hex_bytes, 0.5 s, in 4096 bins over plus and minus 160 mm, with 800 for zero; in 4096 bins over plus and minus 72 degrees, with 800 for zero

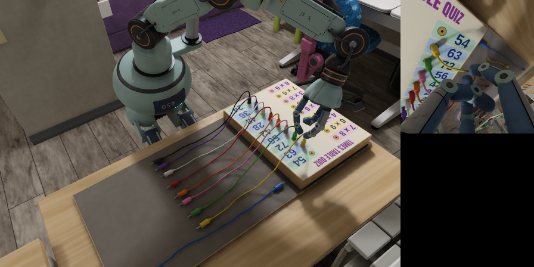R 249 638 601, -35 88 -31, -70 -47 -54, 19, tips 0 28 102, 10 6 146, -10 6 146. Base. Camera 780, -5 72 69, 100 7 0

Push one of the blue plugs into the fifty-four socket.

8CBB199AEB6380C846DDD800800800800800800800800800800800800
